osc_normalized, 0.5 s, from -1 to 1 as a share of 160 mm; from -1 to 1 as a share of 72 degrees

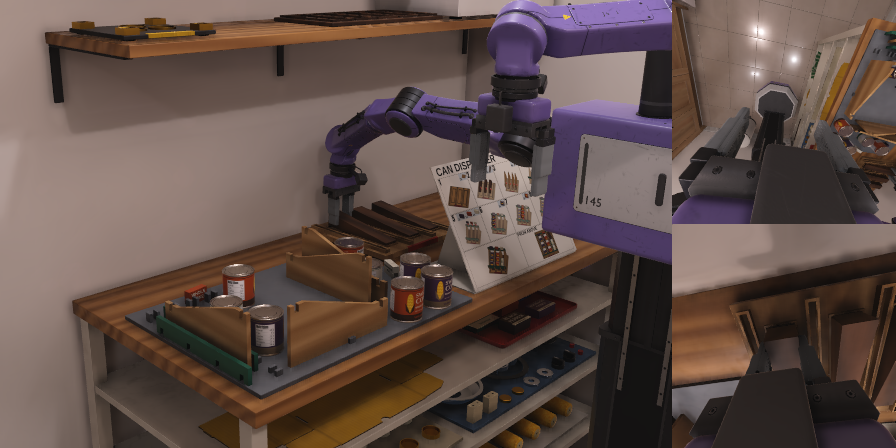R 10 -839 928, 0 -3 -100, -100 0 0, 39. L 489 -18 1288, 0 0 -100, 0 -100 0, 94. Base. Camera 1481 620 1599, -67 -67 -31, -71 70 1

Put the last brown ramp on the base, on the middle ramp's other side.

[-0.001, -0.009, -0.043, 0.022, 0.004, -0.003, 0.38, 0.000, 0.000, 0.000, 0.000, 0.000, 0.000, -1.00, 0.000, 0.000, 0.000]
